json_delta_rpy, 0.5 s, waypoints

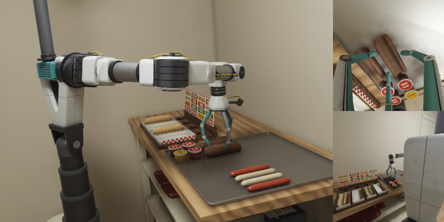R 413 -488 43, 1 2 -100, -100 -2 -1, 83, tips 0 -47 199, 42 24 199, -42 24 199. Base. Camera -625 -1296 504, 67 71 -23, 71 -70 -10

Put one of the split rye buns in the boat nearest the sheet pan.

{"arm": {"position": {"x": -0.9, "y": -0.5, "z": -11.1}, "grip": 0.48, "thumb": {"thumb_x": 0.0, "thumb_y": 0.1, "thumb_z": 0.0}, "index": {"index_x": 0.0, "index_y": 0.1, "index_z": -0.1}, "middle": {"middle_x": 0.3, "middle_y": -0.1, "middle_z": 0.0}}}
